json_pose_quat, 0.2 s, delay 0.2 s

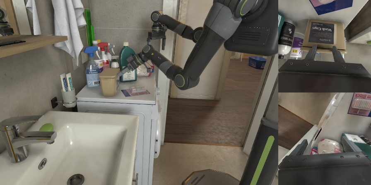R 643 -6 1106, 3 -8 -100, 15 99 -7, 110. L 638 297 998, 56 56 -61, -70 71 0, 49. Camera -176 875 1305, 68 -61 -40, -66 -75 2
{"right": {"position": [0.643, -0.006, 1.106], "rotation": [0.020, 0.076, 0.996, -0.039], "gripper": 0.110}, "left": {"position": [0.638, 0.297, 0.998], "rotation": [0.407, -0.343, 0.830, 0.166], "gripper": 0.049}}

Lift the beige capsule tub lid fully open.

{"right": {"position": [0.643, -0.006, 1.105]}, "left": {"position": [0.641, 0.301, 1.023], "rotation": [0.301, -0.360, 0.874, 0.125], "gripper": 0.038}}
